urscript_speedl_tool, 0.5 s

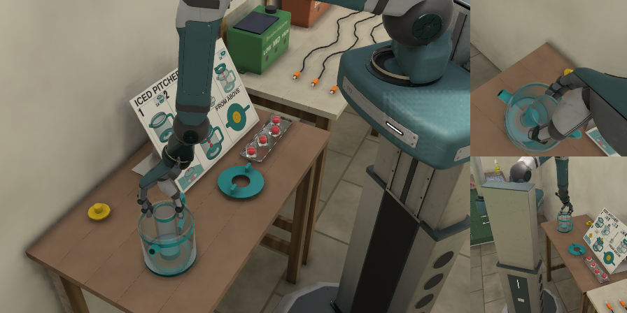R -161 816 749, 17 95 -27, -91 26 34, 65, tips 15 7 124, 21 86 125, 4 86 125. Base. Camera 974, 0 65 76, 100 0 0

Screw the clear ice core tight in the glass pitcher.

speedl(in_tool([0.004, -0.004, 0.002, -0.08, -1.14, -1.60]), a=5)
rq_move(86)
set_thumb([-0.001, 0.003, 0.000])
set_index([0.000, 0.000, 0.000])
set_middle([0.000, 0.000, 0.000])
set_base([0.000, 0.000, 0.000])
